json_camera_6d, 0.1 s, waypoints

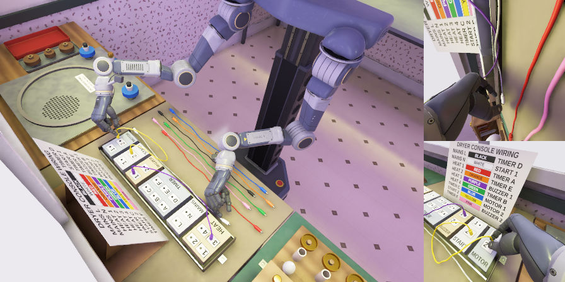R -361 -37 1048, 38 74 55, -52 67 -54, 0, tips 15 39 125, 17 55 126, 6 44 68, -10 41 60, -22 41 54. L 41 240 951, 40 92 4, 83 -38 41, 11, tips 15 -29 125, 15 -65 126, 7 -44 75, -10 -40 66, -21 -39 59. Base. Camera 920, 7 -62 -78
{"right": {"position": [-0.361, -0.037, 1.048], "rotation": [0.764, 0.080, -0.641, -0.519, 0.667, -0.535], "gripper": 0.000, "thumb": [0.015, 0.039, 0.125], "index": [0.017, 0.055, 0.126], "middle": [0.006, 0.044, 0.068], "ring": [-0.010, 0.041, 0.060], "little": [-0.022, 0.041, 0.054]}, "left": {"position": [0.041, 0.240, 0.951], "rotation": [-0.393, 0.135, 0.910, 0.828, -0.377, 0.414], "gripper": 0.011, "thumb": [0.015, -0.029, 0.125], "index": [0.015, -0.065, 0.126], "middle": [0.007, -0.044, 0.075], "ring": [-0.010, -0.040, 0.066], "little": [-0.021, -0.039, 0.059]}, "base": [0.000, 0.000, 0.000]}

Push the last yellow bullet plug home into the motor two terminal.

{"right": {"position": [-0.362, -0.035, 1.051], "rotation": [0.766, 0.082, -0.638, -0.518, 0.667, -0.536], "gripper": 0.000, "thumb": [0.016, 0.048, 0.122], "index": [0.018, 0.045, 0.123], "middle": [0.006, 0.044, 0.067], "ring": [-0.010, 0.041, 0.060], "little": [-0.021, 0.041, 0.055]}, "left": {"position": [0.041, 0.240, 0.951], "rotation": [-0.393, 0.134, 0.910, 0.828, -0.377, 0.414], "gripper": 0.011, "thumb": [0.014, -0.028, 0.124], "index": [0.015, -0.065, 0.126], "middle": [0.007, -0.044, 0.075], "ring": [-0.010, -0.040, 0.066], "little": [-0.021, -0.040, 0.059]}, "base": [0.000, 0.000, 0.001]}
